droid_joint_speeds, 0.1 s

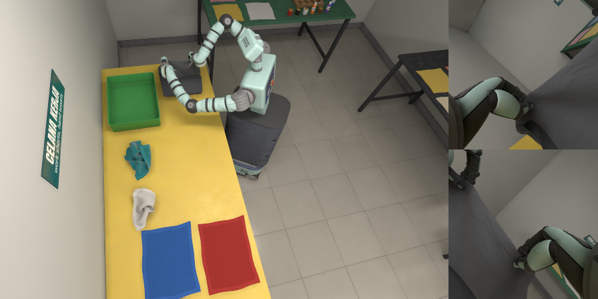R joints 135 28 -120 99 -133 107 -76, 558 -88 172, 23 -25 -94, 65 -68 34, 0, tips 11 27 105, 18 39 104, 3 40 106. L joints 74 32 -36 67 90 -42 -10, 714 14 173, 36 -44 -82, -53 64 -57, 0, tips 20 -37 102, 17 -50 106, 4 -43 105. Torso joints 184. Base. Camera -51 1287 1532, 9 -49 -87, -94 -33 9

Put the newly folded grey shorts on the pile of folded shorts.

[0.17, -0.15, -0.23, -0.02, 0.33, -0.32, 0.21, 0.99, 0.000, 0.000, 0.000, 0.000, 0.000, 0.000, 0.000, 0.000, 0.000, -0.03, 0.02, 0.00, 0.04, -0.01, 0.01, 0.01, 1.00, 0.000, 0.000, 0.000, 0.000, 0.000, 0.000, 0.000, 0.000, 0.000, 0.001, 0.000, 0.000, 0.00]
